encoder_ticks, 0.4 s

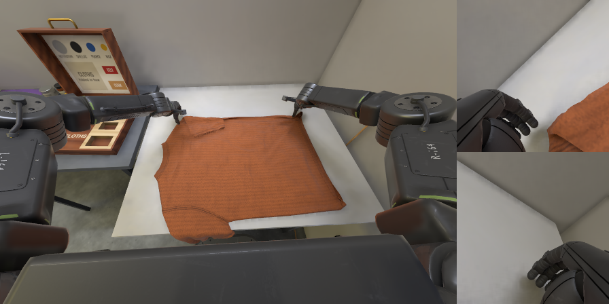R joints 88 39 -117 61 -125 43 -102, 693 -364 811, 9 -5 -100, 87 -48 10, 46, tips 13 10 105, 18 69 105, 3 69 105, -10 68 102, -23 70 92. L joints 91 33 -121 76 51 -36 74, 674 202 812, 10 0 -99, -99 0 -10, 46, tips 13 -10 105, 17 -69 105, 3 -69 106, -10 -69 102, -23 -70 92. Torso joints 664. Base. Head -3 56. Camera 126 -4 1322, 55 -3 -83, -5 -100 0
3044,2491,715,2744,628,2541,890,46,13,10,105,18,69,105,3,69,105,-10,68,102,-23,70,92,3089,2428,672,2912,2631,1643,2886,46,13,-10,105,17,-69,105,3,-69,106,-10,-69,102,-23,-70,92,664,0,0,2048,2014,2686

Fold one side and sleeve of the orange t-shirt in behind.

3050,2492,717,2746,633,2550,888,47,12,9,104,18,69,106,3,69,105,-10,69,102,-23,71,92,3102,2431,670,2916,2661,1643,2857,46,13,-10,105,17,-68,105,3,-68,105,-10,-68,102,-24,-70,92,664,0,0,2048,2014,2686
